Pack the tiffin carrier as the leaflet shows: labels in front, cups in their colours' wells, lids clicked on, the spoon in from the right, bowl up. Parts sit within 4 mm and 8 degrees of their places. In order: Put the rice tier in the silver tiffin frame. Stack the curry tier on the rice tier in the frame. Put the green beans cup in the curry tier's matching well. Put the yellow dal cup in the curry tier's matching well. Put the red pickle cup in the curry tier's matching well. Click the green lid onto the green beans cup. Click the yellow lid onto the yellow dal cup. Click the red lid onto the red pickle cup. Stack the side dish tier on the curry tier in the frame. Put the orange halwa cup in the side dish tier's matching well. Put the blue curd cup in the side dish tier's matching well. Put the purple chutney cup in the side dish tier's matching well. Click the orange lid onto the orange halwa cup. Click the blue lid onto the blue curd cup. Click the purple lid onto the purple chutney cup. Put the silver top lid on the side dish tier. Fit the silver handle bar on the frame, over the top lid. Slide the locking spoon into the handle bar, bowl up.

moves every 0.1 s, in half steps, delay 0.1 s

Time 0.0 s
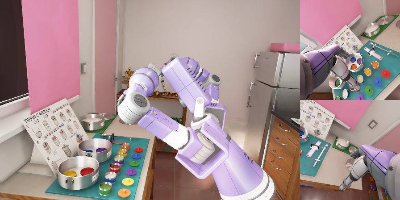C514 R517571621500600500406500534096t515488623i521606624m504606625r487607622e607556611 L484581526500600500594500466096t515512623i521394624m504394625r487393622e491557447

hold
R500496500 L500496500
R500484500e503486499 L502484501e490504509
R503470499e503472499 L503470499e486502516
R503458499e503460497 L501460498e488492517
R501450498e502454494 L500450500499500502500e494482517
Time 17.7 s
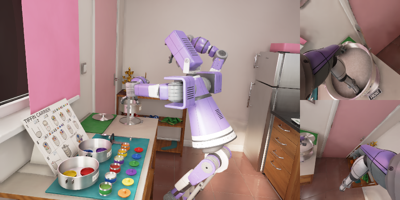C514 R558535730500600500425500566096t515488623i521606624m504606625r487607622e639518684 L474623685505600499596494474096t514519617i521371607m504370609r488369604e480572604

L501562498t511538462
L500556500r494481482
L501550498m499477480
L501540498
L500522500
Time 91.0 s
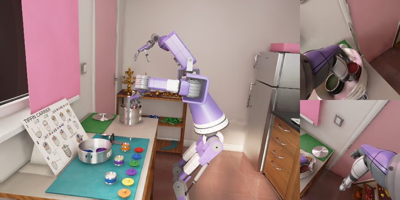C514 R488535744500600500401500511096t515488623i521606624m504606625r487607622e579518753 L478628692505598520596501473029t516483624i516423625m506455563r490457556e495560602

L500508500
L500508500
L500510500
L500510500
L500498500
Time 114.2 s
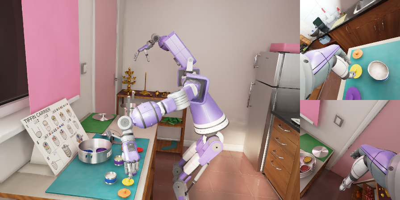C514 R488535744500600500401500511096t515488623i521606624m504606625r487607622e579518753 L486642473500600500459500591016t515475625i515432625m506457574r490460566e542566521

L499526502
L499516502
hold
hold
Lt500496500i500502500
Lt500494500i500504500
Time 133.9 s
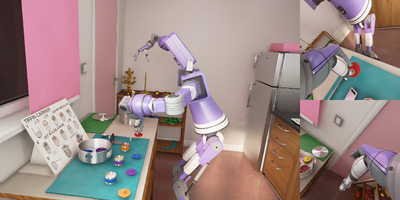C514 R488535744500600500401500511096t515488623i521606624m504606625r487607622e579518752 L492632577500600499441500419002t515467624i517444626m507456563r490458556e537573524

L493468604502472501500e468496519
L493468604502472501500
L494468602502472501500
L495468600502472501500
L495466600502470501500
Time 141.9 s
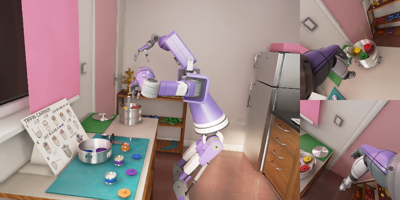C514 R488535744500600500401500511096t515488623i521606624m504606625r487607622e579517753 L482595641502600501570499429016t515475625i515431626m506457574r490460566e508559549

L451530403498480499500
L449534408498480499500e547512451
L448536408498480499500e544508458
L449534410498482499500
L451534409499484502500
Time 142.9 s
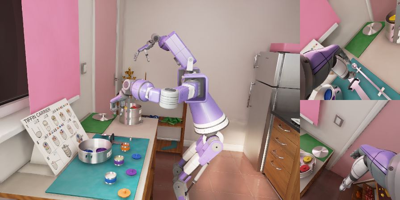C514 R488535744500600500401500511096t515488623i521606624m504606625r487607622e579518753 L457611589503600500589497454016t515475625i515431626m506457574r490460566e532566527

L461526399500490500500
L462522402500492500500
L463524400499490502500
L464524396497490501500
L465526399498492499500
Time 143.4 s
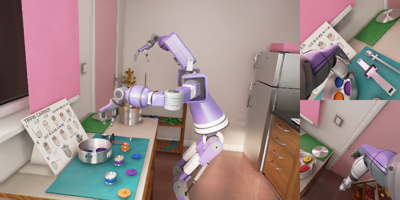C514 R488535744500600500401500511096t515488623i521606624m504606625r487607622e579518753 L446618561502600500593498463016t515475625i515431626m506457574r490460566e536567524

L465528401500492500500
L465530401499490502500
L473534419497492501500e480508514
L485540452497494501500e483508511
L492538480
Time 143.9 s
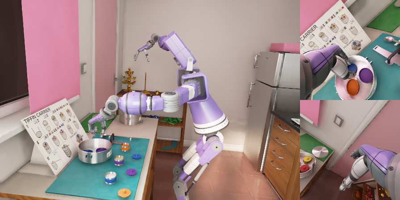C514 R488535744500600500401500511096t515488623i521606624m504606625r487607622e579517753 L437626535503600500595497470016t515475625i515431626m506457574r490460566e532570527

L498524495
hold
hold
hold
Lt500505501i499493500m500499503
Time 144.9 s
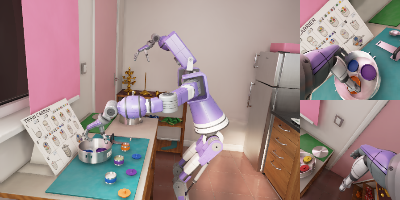C514 R488535744500600500401500511096t515488623i521606624m504606625r487607622e579517753 L436631532502600499596497472096t515523617i518383615m501406617r487424614e530572528

Lt500508493i502492494m502478493
Lt501503497m502493497
Lt501499501i500501502m501499501r501501501
Lt500494506i500508507m501506506r501508507
Lt500494505i500511509m500510509r500510509
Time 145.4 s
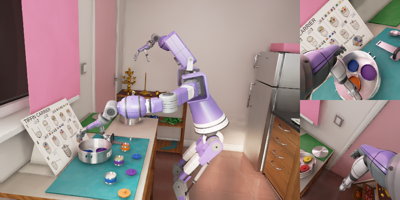C514 R488535744500600500401500511096t515488623i521606624m504606625r487607622e579517753 L436631532502600499596497472096t515534609i521371608m504371610r487372606e530572528

Li500507505m500505504r500504504
Lt500498501i500505503m500505503r500504503
hold
Lt500498501
Lt500498502
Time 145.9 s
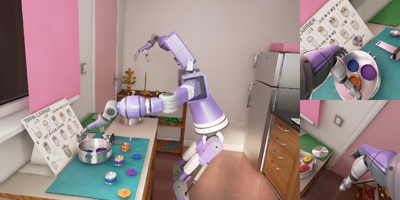C514 R488535744500600500401500511096t515488623i521606624m504606625r487607622e579517753 L436631532502600499596497472096t515528614i521382616m504381617r487381614e530572528

Lt500497502
hold
Lt500501499
Lt500497501i500503502m500502501
Lt500499500i500498499m500499500
Lt500496502i500501500m500501500
Lt500501500i500499500m500499500
hold
Li500499500
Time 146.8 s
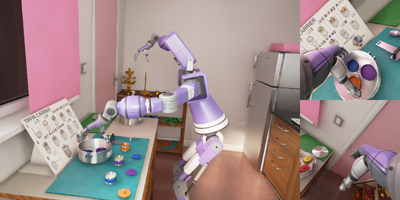C514 R488535744500600500401500511096t515488623i521606624m504606625r487607622e579517753 L436631532502600499596497472096t515524616i521382617m504382618r487381614e530572528

L500502500
L502514501
L502528501
L500540500502498501500
L500542500
L499538502
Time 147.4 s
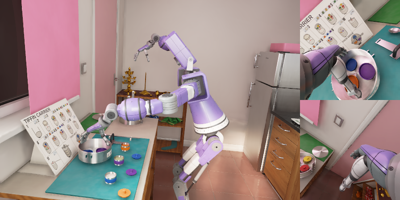C514 R488535744500600500401500511096t515488623i521606624m504606625r487607622e579517753 L436637532502600499596498472096t515525616i521382617m504381618r487381614e530574529

L499532502
L500520500
L500508500
hold
hold
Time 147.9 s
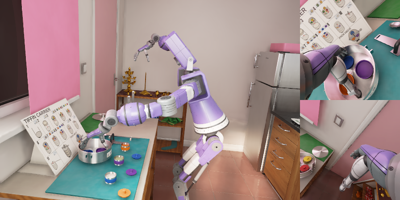C514 R488535744500600500401500511096t515488623i521606624m504606625r487607622e579517753 L436643533502600500596498472096t515525616i521382617m504381618r487381614e529577530

L503502499t500502499i500499499m500498499r500498499
Lt500507495i500493494m500493494r500493494
L503502499t500511492i500489491m500489491r500490491
L504502499t499509492m500489491r500492493
L504502499t501511490m500488492r500493495
L503502499t501515487i500496497m499487491r500492494
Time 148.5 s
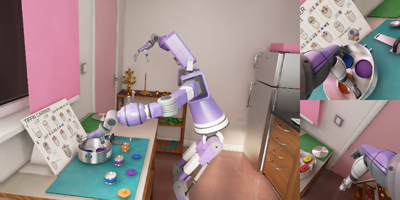C514 R488535744500600500401500511096t515488623i521606624m504606625r487607622e579517753 L437644532502600500596498472096t514525615i521373609m504378613r488375608e530577529

L503502499t502518485m499487491r499492494
L503502499t502520483i500497497m499486490r499492494
L503500499t502523481i500497497m499485490r499491494
L503498499t503525478m498483489r498491494
L501482498t504527476i501496497m498482489r498490493
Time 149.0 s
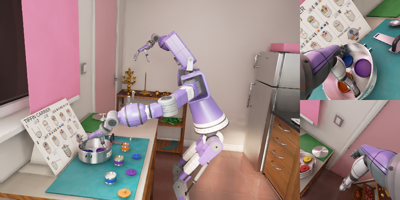C514 R488535744500600500401500511096t515488623i521606624m504606625r487607622e579517753 L438645532502600500596498472096t513523614i521372607m505377611r489373606e530577529

L501464504t504529474m498481488r498489493
L505448523500498500500t505531472m498480488r498489492
L510442544500494500500t506533469m498480487r497488492
L514436564500492500500t506533468i501496498m497479486r497488491
L516436576500490500500t507534466m497478485r497487491e515470488
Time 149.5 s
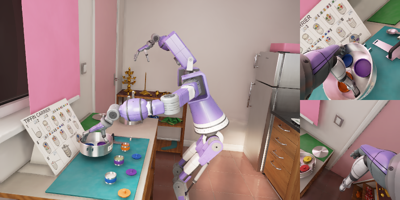C514 R488535744500600500401500511096t515488623i521606624m504606625r487607622e579517753 L439635537502600500597498474096t513523615i521371607m505375611r488372606e533572526

L516436582500490500500i501495497m497478484r497487490
L516438586501490498500t509534465m497477483r497487489
L517442584501490498500t510534465i502495497m497477482r497486489
L518440587501492498500m497476482
L518440589501492498500t511534464m497476481r496485488
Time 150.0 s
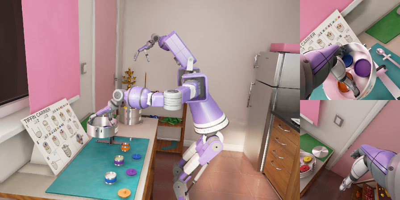C514 R488535744500600500401500511096t515488623i521606624m504606625r487607622e579517753 L443618559503600499599497484096t512522615i520371607m505374611r488372606e535567525

L518444587500492500500t512535464m497475480
L518444587500494500500r496485488e467478520
L518444587501496498500t513535464m497475479r496484487
L518444587501498498500t513535463i503496496m496474478
L520444589r496484486
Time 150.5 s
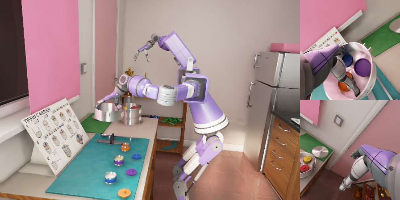C514 R488536744500600500401500511096t515488623i521606624m504606625r487607622e579518753 L449603583503600500600497491096t514521616i520370607m504373611r488372606e527562530

L520448589t512536463m496474478r495484486
L521452592499502497500r495483486
L521458592499504497500i503497498r495483486e455468550
L522460595501506498500
L523466597500508500500i502498499r495483485
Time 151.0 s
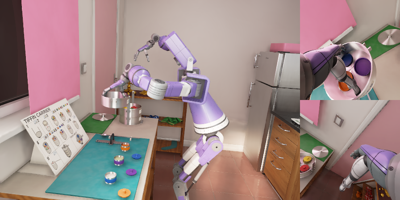C514 R488535744500600500401500511096t515488623i521606624m504606625r487607622e579517753 L454589608504600499599496490096t515520617i521369606m504372610r488370605e514556542

L525476598500508500500m496475478
L526480600500508500500
L527486598501508498500i502499500r494483485e465480570
L528490601501508498500r494483484e469476578
L526494600500506500500
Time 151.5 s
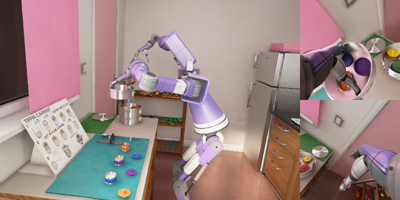C514 R488536744500600500401500511096t515488623i521606624m504606625r487607622e579518753 L461583635505600499598495483096t515520617i522369606m504371610r488370605e503550560

L528496601500506500500i501499499m497475478
L529502599500506500500i500500499
L528500601502508501500r495482484
L528504601500506500500t511537463r495482483e491488586
L529508599500506500500i499500501m498475478e496492590
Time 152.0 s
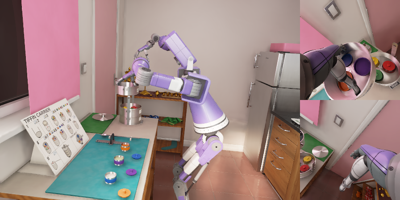C514 R488535744500600500401500511096t515488623i521606624m504606625r487607622e579517753 L469582663506600498597494477096t514520617i522369606m503371610r487370605e497547583

L527510592500506500500i499501501e501498583
L522514571e503502565
L514520545500502500500m499475478r495482483e503506541
L505512521502502501500r495481483
hold
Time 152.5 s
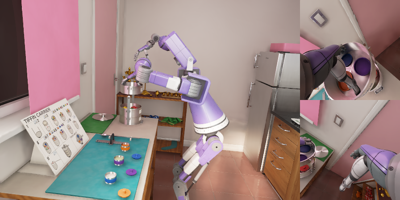C514 R488536744500600500401500511096t515488623i521606624m504606625r487607622e579517753 L475586684506600497596493473096t515520617i521370607m503371610r487370605e497547603

L500500500r495481482
L500498500m499475478
hold
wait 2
L497502501497498501500
L496510505496496501500m499475478
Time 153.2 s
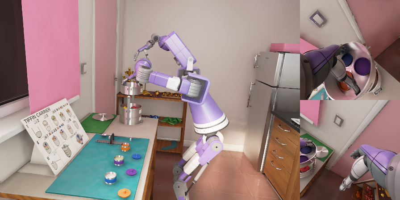C514 R488535744500600500401500511096t515488623i521606624m504606625r487607622e579517753 L475587685506600498596494473096t514519617i521371607m504370609r488369605e497547603

L498522506496498501500
L499532502
L500536500
L498538499
L500540500
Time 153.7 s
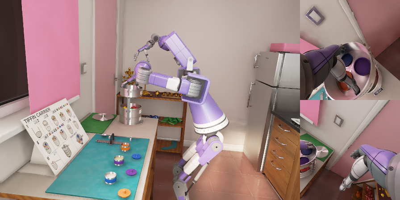C514 R488535744500600500401500511096t515488623i521606624m504606625r487607622e579517753 L474593685506600496596493474096t514519617i521371607m504370609r488369605e496550605

L500544500
L500552500m500476479e497524497
L500558500e497526501
L500554500t511538463e498526499
L500544500r494482482e499522497
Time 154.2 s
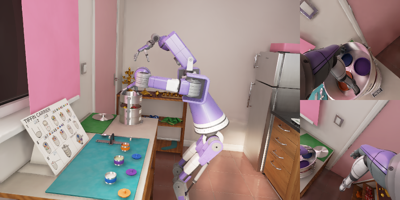C514 R488535744500600500401500511096t515488623i521606624m504606625r487607622e579517753 L474607685506600496596494474096t513519617i521371607m504370609r488369604e495557605

L500526500
hold
Lt511538462m499477479
hold
hold
L500502500
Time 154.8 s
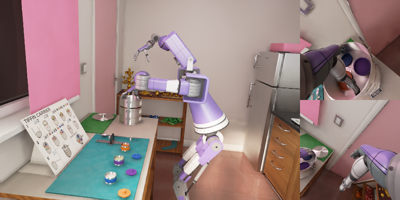C514 R488535744500600500401500511096t515488623i521606624m504606625r487607622e579517753 L474613685506600496596493474096t513519617i521370607m504370609r488369604e495560605

L500506500r493482483
L500508500
L500508500
L501508498
L501508498t511538463m500478480
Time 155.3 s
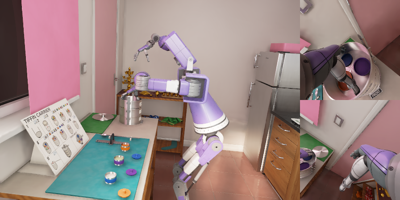C514 R488535744500600500401500511096t515488623i521606624m504606625r487607622e579517753 L474615685506600496596494474096t513519617i521371607m504370609r488369604e495561605

L500508500
L502512501
L502500501
hold
L500500500m500477480
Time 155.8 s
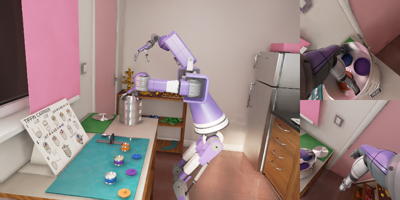C514 R488536744500600500401500511096t515488623i521606624m504606625r487607622e579517753 L474616685506600496596493474096t513519617i521370607m504370609r488369604e495562605

Lt511538463
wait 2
Lt502517490i499501501m500501500r499500500
Lt501512494i498506506m500512504r500507504
Lt498505500i496514512m500555501r500541510
Lt499495505i495517513m502576477r501578489
Lt500490506i496518510m503564462r502577460
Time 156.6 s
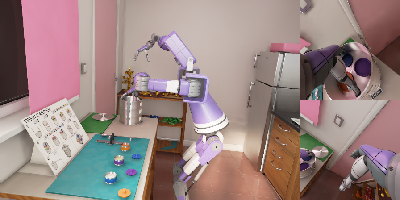C514 R487535744500600500401500511096t515488623i521606624m504606625r487607622e579517753 L474616685505600496596494474096t514523617i519376613m503392614r488383611e495562604

Lt504491505i498512506m503529468r501544457
Lt502495502m501507486r501512471
Lm500502494r501502490
Lr501500496
L500496500t500496502i500502501
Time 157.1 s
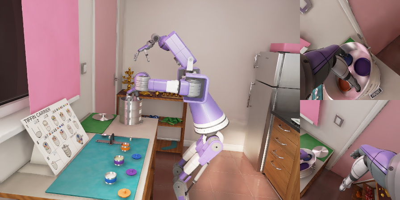C514 R488535744500600500401500511096t515488623i521606624m504606625r487607622e579517753 L474616685506600496596494474073t515513623i515394624m506455577r490460568e495562605

L500478500501500498500t500490502i500508502r500500499
L500454500t500487501i500511502
L499430491500504500500t500488500i500512500
L502414477500510500500t500490500
L505420451500516500500t500496500i500503498e500456441
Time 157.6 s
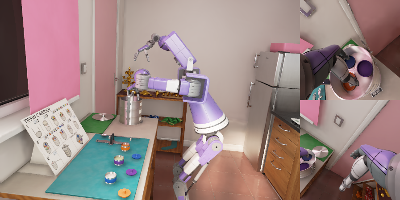C514 R488535744500600500401500511096t515488623i521606624m504606625r487607622e579517753 L474606685506600496596493473052t515499625i515407627m506456574r490460566e495558603

L506434422500522500500t500497500i500497499e502462410
L506448405500526500500t500489500i500507501m500500499r500500499
L506460398502528501500t500499500i500503500m500501500r501500500
L507472396502528501500t500496500i500507500r501500500
L505484394501528498500t500503500i499500500m500500501r500500501
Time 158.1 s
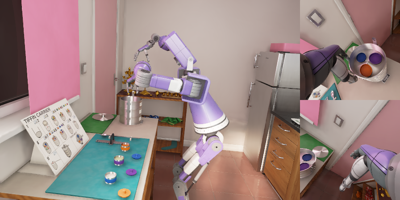C514 R488535744500600500401500511096t515488623i521606624m504606625r487607622e579517753 L476589664504600496588495454038t515489625i515414626m506456574r490460566e497550579

L505498394501528498500
L506512392500528500500i500499500e552526387
L503526395500528500500e561530392
L501536399503528499500e567534405
L502544403503526499500e572534415
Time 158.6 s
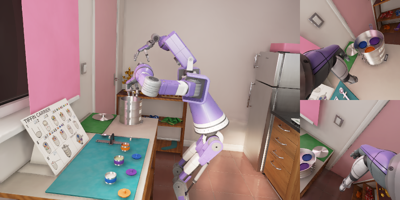C514 R488535744500600500401500511096t515488623i521606624m504606625r487607622e579517753 L477590635502600496573496432041t515491625i515415626m506456575r490460566e509557548

L502550403500524500500e575530425
L501554407500524500500e576522433
L499556406502524501500e574520445
L497552406502522501500
L496552401500520500500
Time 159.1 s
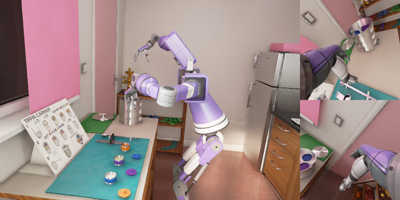C514 R488535744500600500401500511096t515488623i521606624m504606625r487607622e579517753 L477603609501600498555498416041t515491625i515415626m506456575r490460566e530564528

L496550403500520500500
L495550405500522500500
L496550403500522500500
L496548401500520500500
L496548403500520500500
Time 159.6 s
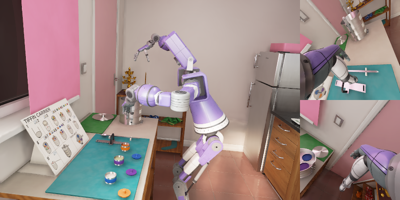C514 R488535744500600500401500511096t515488623i521606624m504606625r487607622e579517753 L476617582500600499538499407041t515491625i515415626m506456575r490460566e545567520

L495550405500520500500
L494552407500520500500
L496554416500520500500
L499554442500516500500
L500548477
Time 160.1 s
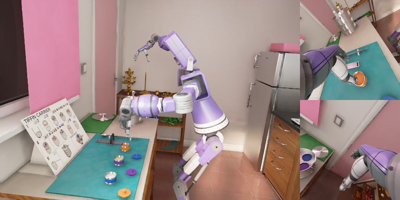C514 R488535744500600500401500511096t515488623i521606624m504606625r487607622e579517753 L475631557500600500520500402041t515491625i515415626m506456575r490460566e547569520

L498530493498504499500
hold
L499500502
hold
L500500500
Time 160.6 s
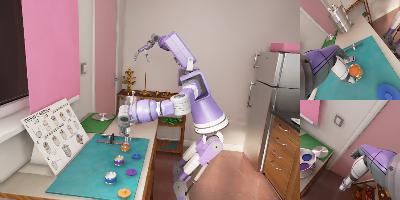C514 R488535744500600500401500511096t515488623i521606624m504606625r487607622e579517753 L475638554501600500516500401041t515491625i515415626m506456575r490460566e545571521

hold
hold
L498516499
L497532501501500503500e490502503
L497538501
L498530499
